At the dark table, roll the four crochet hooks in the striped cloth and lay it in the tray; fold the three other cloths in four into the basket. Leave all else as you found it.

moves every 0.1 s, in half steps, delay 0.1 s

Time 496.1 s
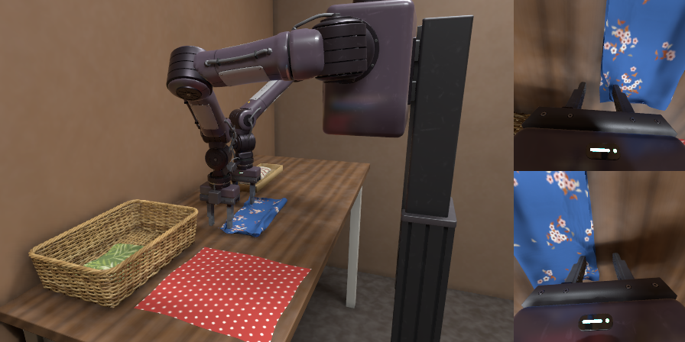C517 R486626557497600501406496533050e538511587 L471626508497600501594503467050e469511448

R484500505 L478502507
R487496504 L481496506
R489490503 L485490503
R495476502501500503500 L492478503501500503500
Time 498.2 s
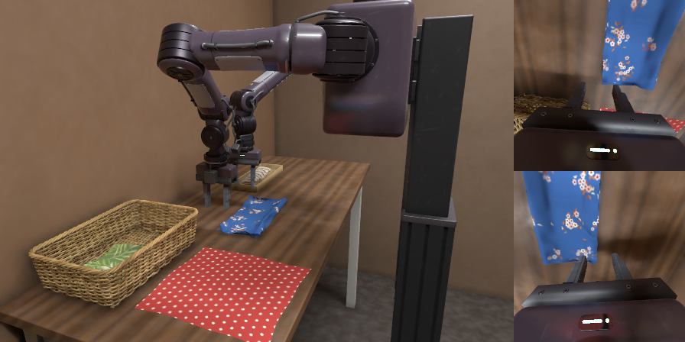C517 R488611557496600501401496516047e542501591 L470609505496600501594504466050e467501442

R524500501501464498500 L518484473
R524500501499464497497 L520486474499502497500
R522498500499466497500 L520484474499502497500
R523498499501466498500e509502505 L518484473499504497500
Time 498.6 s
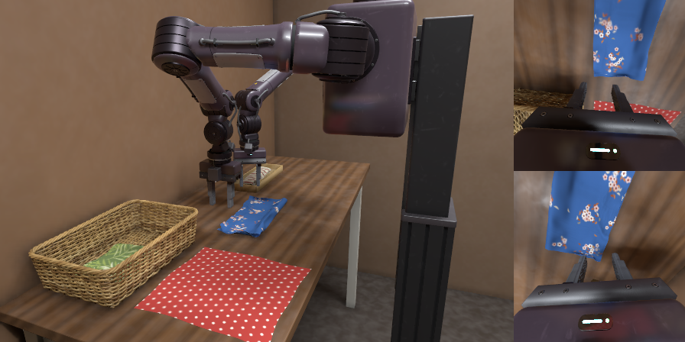C517 R493611558498600500401498488047e544500593 L474605499498600501593502464047e466498437

R523500499501466498500e513508509 L518486469e499484479
R523502499499466497500e517510511 L518488465499502497500
R524506501499466497500e511508506 L515488454
R522510500500464500500 L514492442498502499500
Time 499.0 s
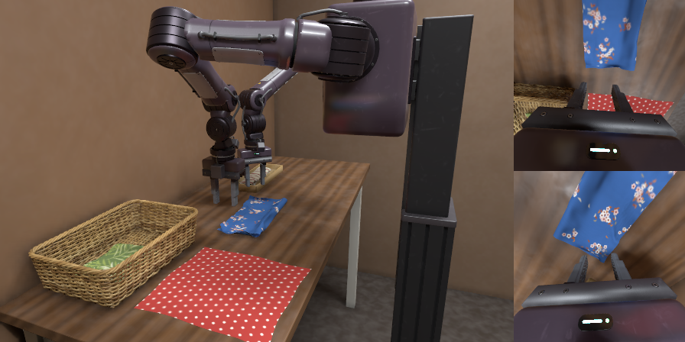C517 R498611558500600500407500463044e547500594 L478602492500600500592500462047e465495431

R520510497499464502500e513510509 L511494431
R522514498500466500500e514516507 L512496425
R523516499500466500500e512514506 L510498424
R522516498499466502497e511504506 L510498424
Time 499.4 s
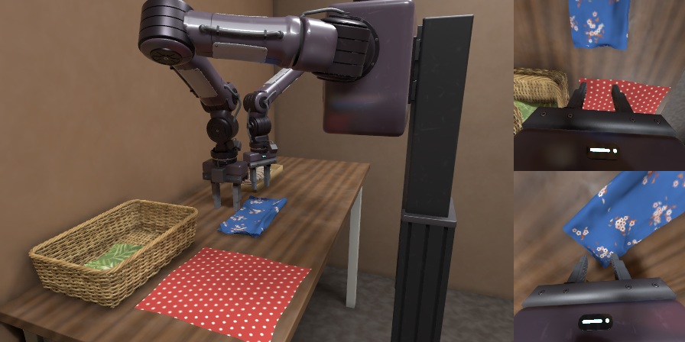C517 R503613558500600499421499439044e551502596 L480600477500600500592500461047e466493418

R522514498499466502500e510504503 L510496424
R522514498499466502500e512510506 L510496424e525516409
R522516498499466502500e513512505 L510496424
R522514498499466502500e513512505 L510496424e539514412
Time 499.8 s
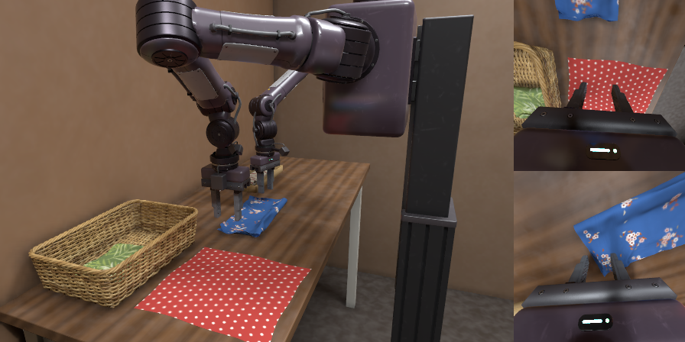C517 R507616557499600498440498420041e553504597 L482599460500600500592500461047e470494399

R522514498500466500500e512510504 L510496429e546514416
R519514499500470500500e507506504 L509498435
R514510498499478502500e508506502 L505498451
R510508498499484502500e512510504 L504498466
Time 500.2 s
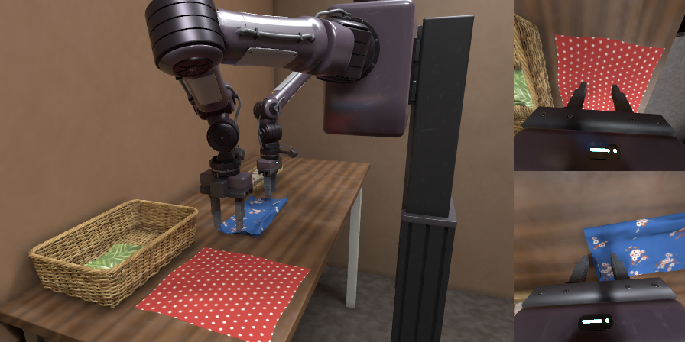C517 R511619557499600498461498408041e556506598 L483598445500600500592500461047e480497381

R504504500e503506499 L504500484
hold
hold
hold
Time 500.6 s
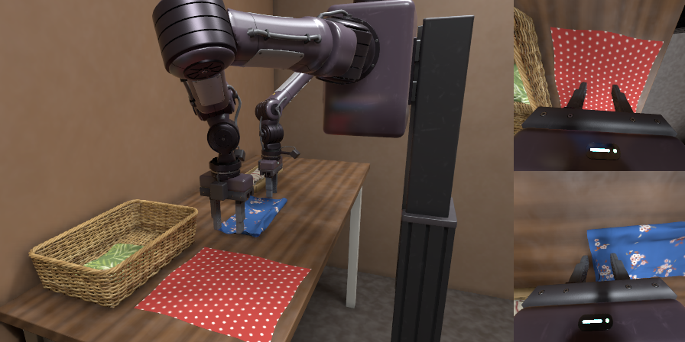C517 R512620557499600498465497406041e557507599 L484598442500600500592500461047e483498376

hold
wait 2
R504502502
hold
hold
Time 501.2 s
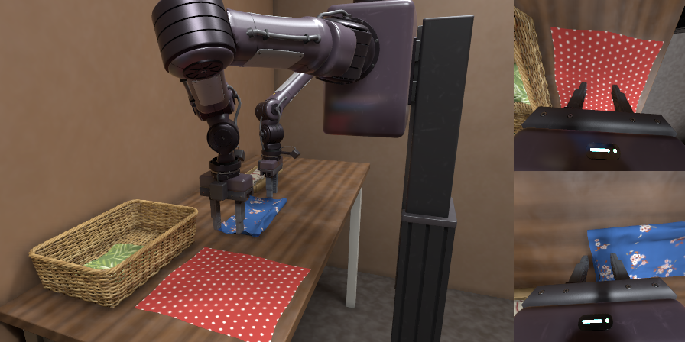C517 R512620557499600497465497406041e558507599 L484598442500600500592500461047e483498376

hold
R503512499
R503524499
R502528501
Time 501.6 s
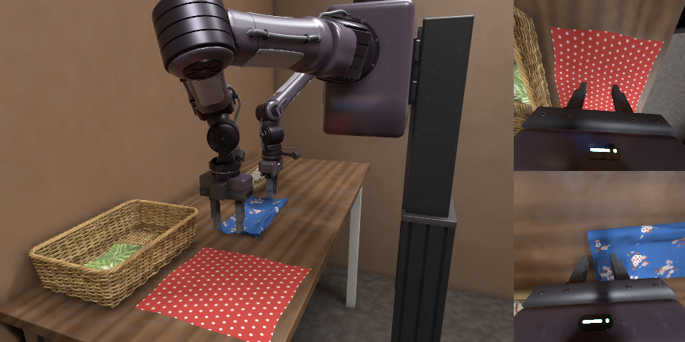C517 R512621557499600498465497406041e558507599 L484598442500600500592500461047e483498376

R500526500
R501522498
R501516498500500500500
R502512501
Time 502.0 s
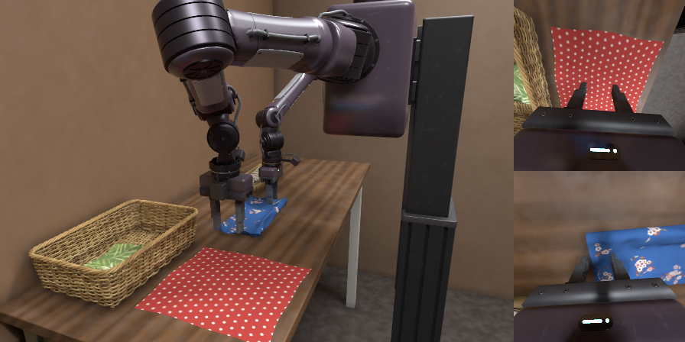C517 R512627557499600497465497406041e556510598 L484598442500600500592500461047e483498376

R502510501
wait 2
R501504498500500500495
R500504496
hold
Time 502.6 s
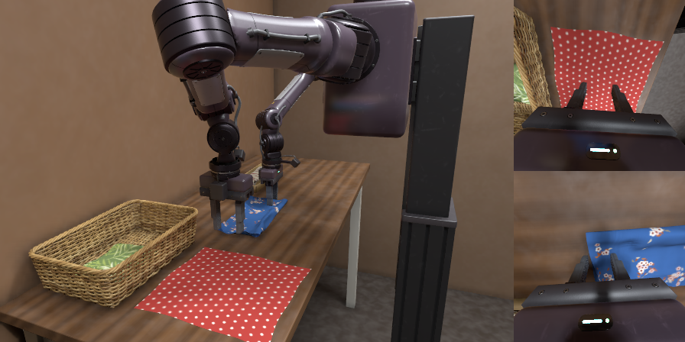C517 R512628557499600498465497406041e555511598 L484598442500600500592500461047e483498376

R500504496500500500495
R500504496500500500495
R501504494500500500495
R499504493500500500495
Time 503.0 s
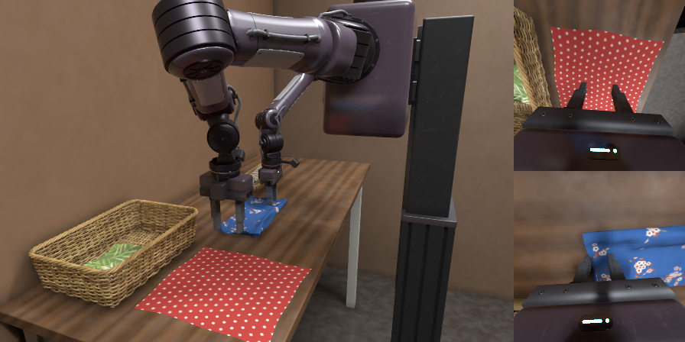C517 R512628556499600497465497406031e555511597 L484598442500600500592500461047e483498376

R499504493500500500495
R499504493500500500495
R500504491500500500495
R502504492500500500495
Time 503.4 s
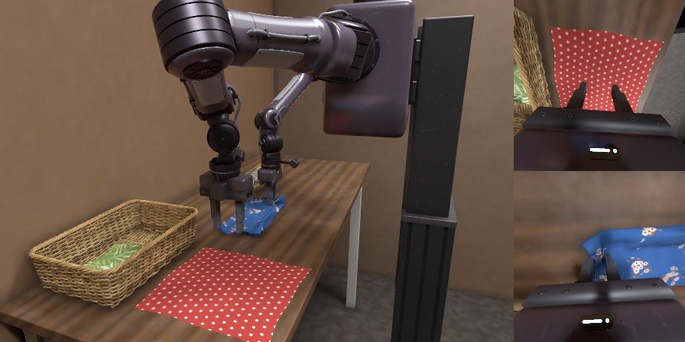C517 R511627555499600497465497406021e554511597 L484598442500600500592500461047e483498376

R501506494500500500495
R501506494501500498495
R501506494501500498496
R500506496500500500497
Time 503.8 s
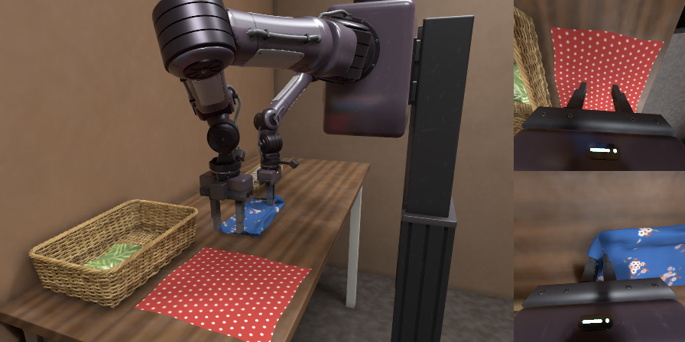C517 R511627554499600497465497406011e553512596 L484598442500600500592500461047e483498376

R502506496
R502506496500500500497
R501506494
R502506496500500500497
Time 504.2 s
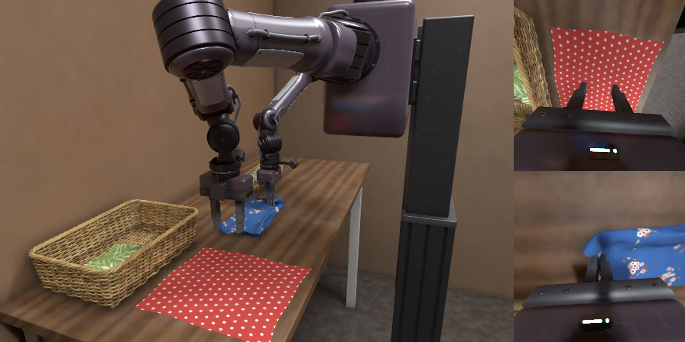C517 R510627553499600497465497406003e552512596 L484598442500600500592500461047e483498376

hold
R503506499
hold
hold
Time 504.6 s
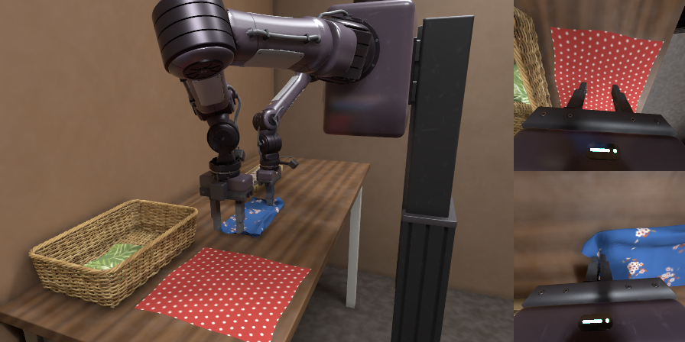C517 R510627553499600497465497406002e552512596 L484598442500600500592500461047e483498376

R503506499500500500504
R503504499
R504498497
R502490496503500499500
R500480496
R498470495503500499500
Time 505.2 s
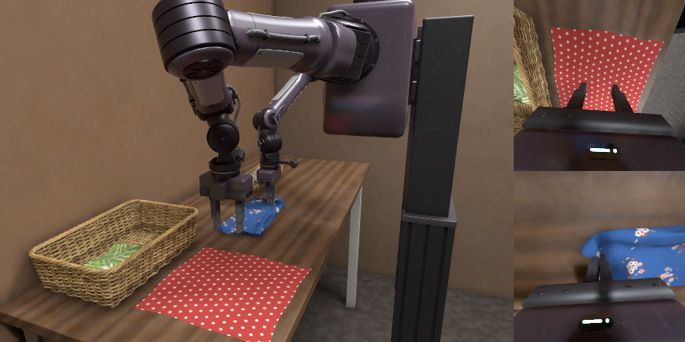C517 R510626552499600498465498406002e552512596 L484598442500600500592500461047e483498376

R497468492503500499500
R498470486503500499500
R496472482
R494474481
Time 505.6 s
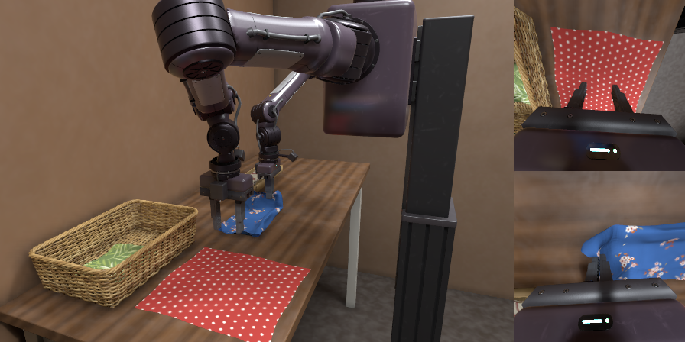C517 R510619550500600500465500406002e551509596 L484598442500600500592500461047e483498376

R495480484
R498484487
hold
hold
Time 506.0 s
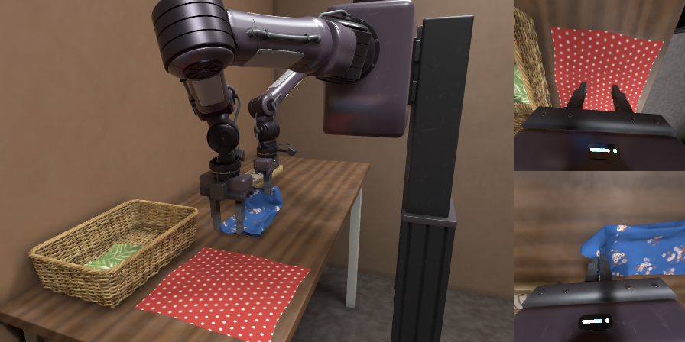C517 R508614547500600500465500406002e549507595 L484598442500600500592500461047e483498376

R503502499
hold
hold
R499496493e489490494
R496490487e483490489
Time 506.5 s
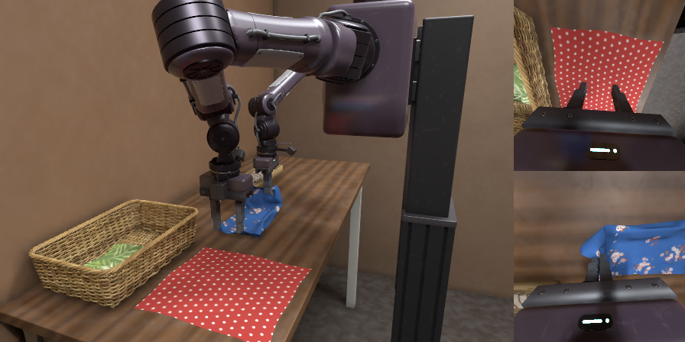C517 R508614546500600500465500406002e549507595 L484598442500600500592500461047e483498376

R491484478503500499500
R491478470505500498500
R490476463505500498500
R489478460506500497500
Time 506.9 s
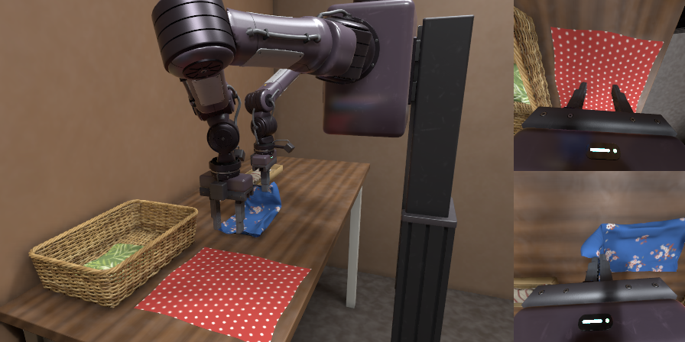C517 R506610541501600502465503406002e544505592 L484598442500600500592500461047e483497376

R486480457508500497500
R486484457510500498500
R485486456511500497500
R485488456509500496500e445486442
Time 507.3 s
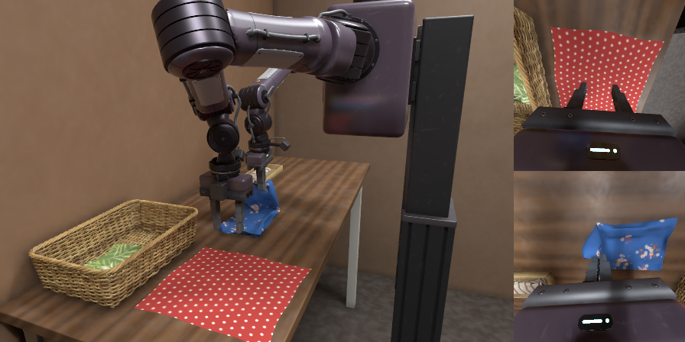C517 R503605531503600509465509407002e533504584 L484598442500600500592500461047e483497376

R486496457509500496500e447478437 Le501508498
R486504457511500497500e447478428
R486510457511500497500e451484421
R486512457511500497500e458496424
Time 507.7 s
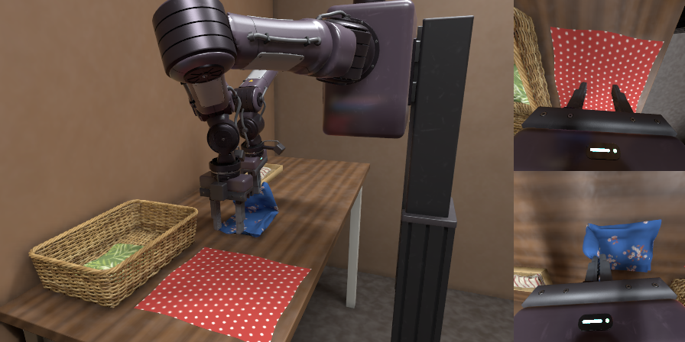C517 R499605520507598517466519408002e519499566 L484598442500600500592500461047e484499375

R488516458511500497500e464502422
R489520460511500497500e468496423
R488524462508500497500e476506429
R489526465508500497500
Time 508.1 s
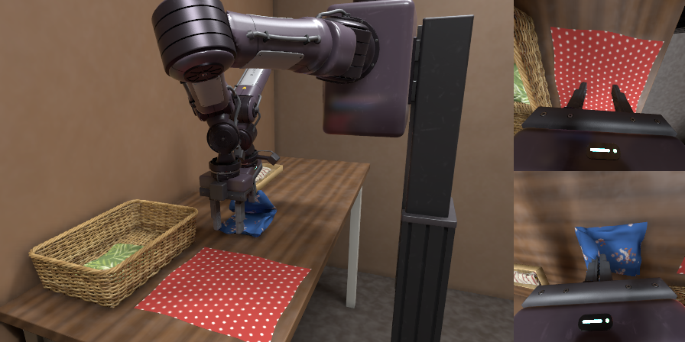C517 R496608512509597524466526409002e513499553 L484598442500600500592500461047e483498376

R492528469508500497500
R491530470505500498500
R492530471504500500500
R494528477
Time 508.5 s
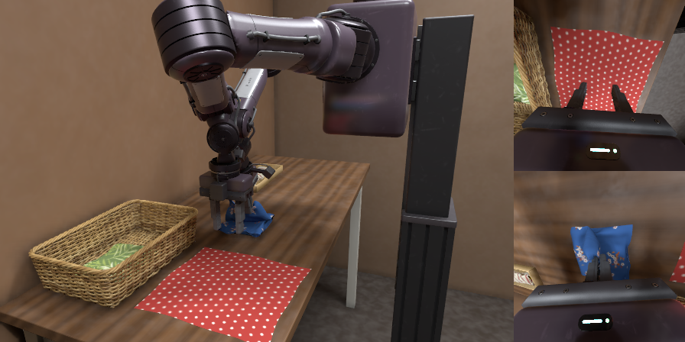C517 R493615505511595529467531411002e510504540 L484598442500600500592500461047e483498376

R496528482
R498528487e501528485
R498526490497500501500e503524495
R499522493e504518500
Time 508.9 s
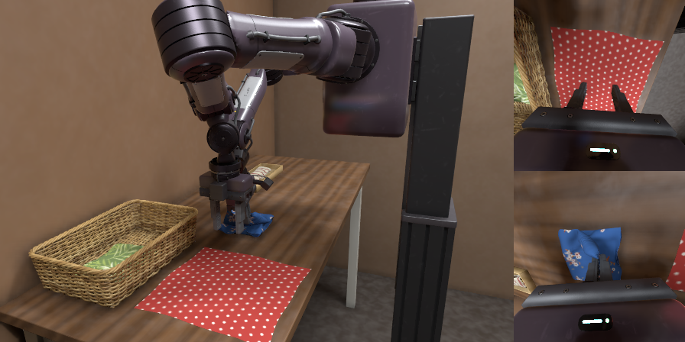C517 R492621501511595529467531411002e509511533 L484598442500600500592500461047e483498376

R499516497496498503500e501510503
R501512498
R502506501497500501500
hold
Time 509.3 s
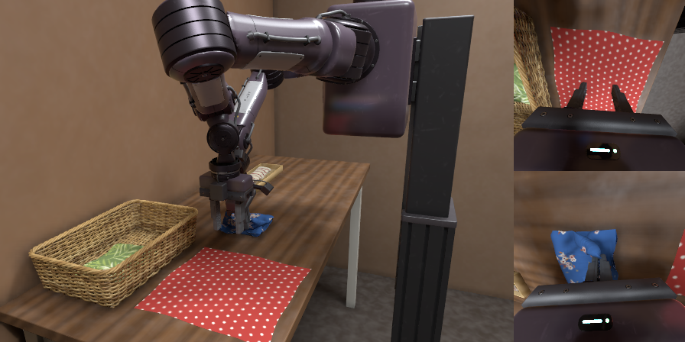C517 R491624500510596528467529410002e510513533 L484598442500600500592500461047e484499376

hold
hold
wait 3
R502500501497500501510
R503500504495500502512
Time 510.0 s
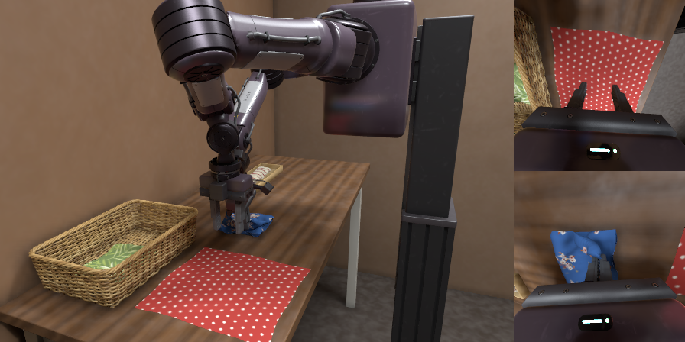C517 R491624500510596526467528410002e510512534 L484598442500600500592500461047e484498376

R503502504491500504500
R504502505486500506521
R503502506486500506500
R503504506487500504514
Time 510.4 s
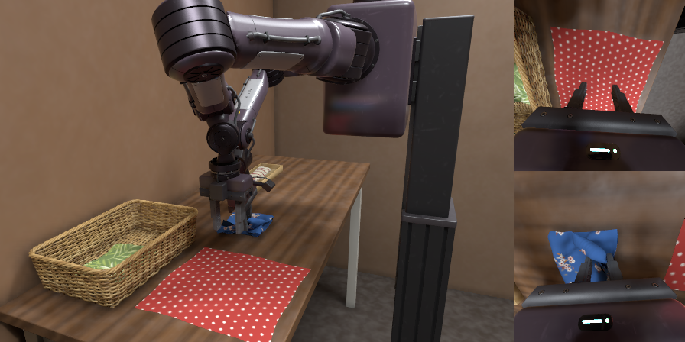C517 R491624501507598519466520408026e510512540 L484598442500600500592500461047e484498376

R505504507487500504500
R506502510489500503514
R506502510489500503500
R506504510488500505505
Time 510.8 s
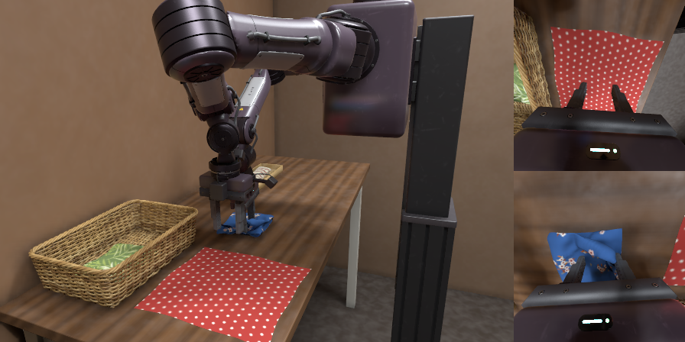C517 R492624503504599510466511407054e512511549 L484598442500600500592500461047e484498376

R511504506488500505500
R514504498489500503500
R514504489489500503500
R513504484492500503500
